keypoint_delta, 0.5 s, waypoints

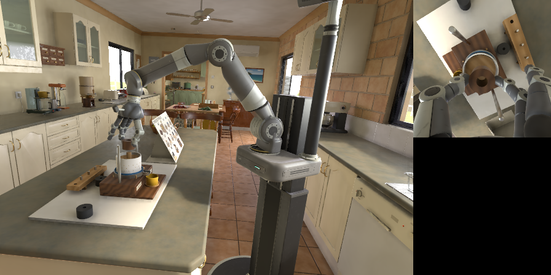R -344 293 1040, -10 99 -14, -83 -1 56, 50, tips 0 -38 175, 30 98 175, 0 35 178, -30 95 176. Base. Camera 1426, 1 24 97, 100 -5 0

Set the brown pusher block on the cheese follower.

R501504496490500508514501491t500516496i500500500m500476493r500500500 B500500500
